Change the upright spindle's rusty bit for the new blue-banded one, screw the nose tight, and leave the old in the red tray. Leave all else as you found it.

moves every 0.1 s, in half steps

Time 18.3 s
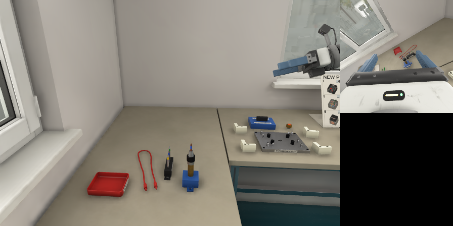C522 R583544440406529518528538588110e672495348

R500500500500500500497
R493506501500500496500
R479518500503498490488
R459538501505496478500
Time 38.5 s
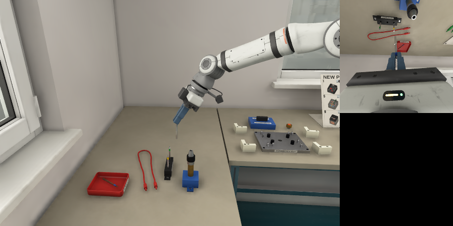C522 R508593454447585496509501400005e609515407

R565496433
R557504440
R537510461
R519512481
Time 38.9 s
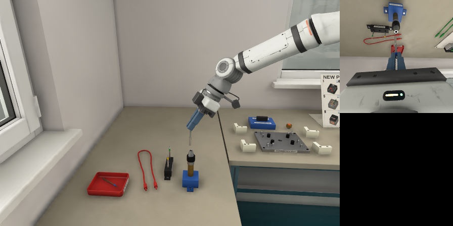C522 R518594443447585496509501400005e619506399

R506510494
hold
hold
hold
R502502501
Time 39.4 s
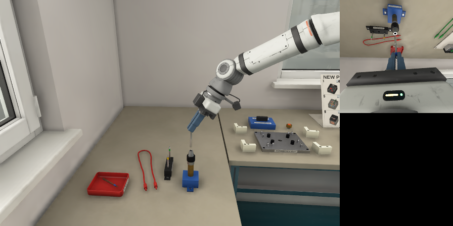C522 R518595442447585495509500400005e619506399

R503506499
R503510499
R503514499
R502514501
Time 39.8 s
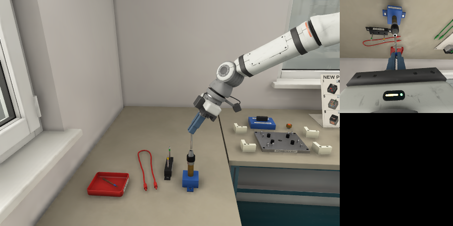C522 R519597442447585495509500400005e619506399

R500512500
R500510500
hold
R502504501
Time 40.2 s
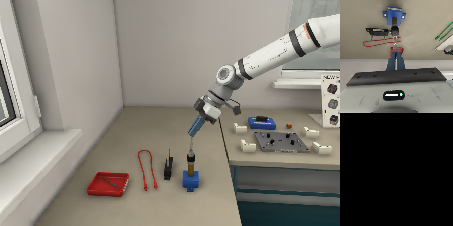C522 R519600442447585495509500400005e618507399

hold
hold
hold
R501506498
R501514498
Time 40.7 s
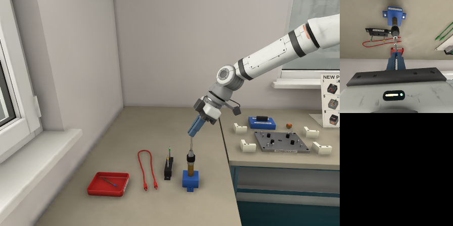C522 R519600442447585496509500400005e618507400

R500526500
R500532500
R502534501
R502532501
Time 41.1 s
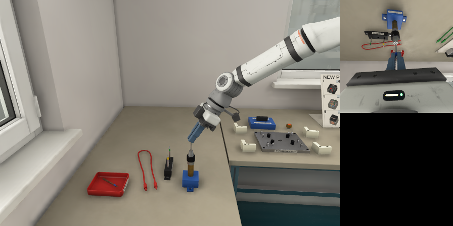C522 R519607442447585495509500400005e616509401

R501532498
R501530498
R500520500
R500510500
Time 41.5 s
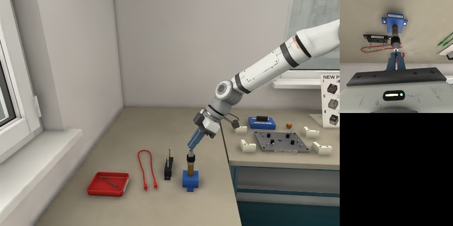C522 R519613442447585496509501400005e614511402

hold
hold
R500502500500500500539
R500500500
